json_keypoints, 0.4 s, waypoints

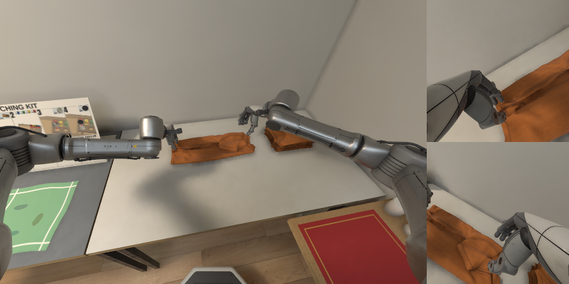R 714 -147 134, -4 26 -97, 95 31 5, 54, tips 13 16 134, 25 86 135, 7 86 135, -11 87 131. L 673 186 65, 2 -14 -99, -99 -17 0, 21, tips 15 -29 134, 25 -65 135, 6 -68 135, -12 -65 131. Base. Head 0 46. Camera 137 0 640, 69 0 -72, 0 -100 0
{"right": {"points": [718.2, -177.6, 250.0, 678.6, -158.3, 132.3, 749.1, -135.3, 135.8], "thumb": [12.8, 15.5, 134.2], "index": [25.1, 85.7, 135.3], "middle": [6.6, 86.1, 135.0], "ring": [-11.1, 87.0, 131.5]}, "left": {"points": [670.5, 202.9, 184.2, 652.5, 182.7, 65.5, 693.2, 189.5, 65.3], "thumb": [15.1, -29.1, 133.8], "index": [24.6, -65.1, 135.4], "middle": [6.3, -67.9, 134.9], "ring": [-11.5, -65.5, 131.4]}, "base": [0.0, 0.0, 0.000], "head": [0.001, 0.805]}

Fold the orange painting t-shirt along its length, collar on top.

{"right": {"points": [718.1, -177.6, 250.0, 678.4, -158.3, 132.3, 749.2, -135.2, 135.8], "thumb": [12.6, 15.3, 134.2], "index": [24.8, 85.0, 135.2], "middle": [6.6, 85.8, 135.8], "ring": [-11.0, 87.2, 131.5]}, "left": {"points": [671.3, 200.5, 146.6, 658.9, 181.1, 27.8, 689.0, 186.2, 27.8], "thumb": [16.6, -36.3, 133.8], "index": [24.6, -60.1, 135.4], "middle": [6.3, -61.3, 135.0], "ring": [-11.4, -62.0, 131.4]}, "base": [0.0, 0.1, 0.000]}
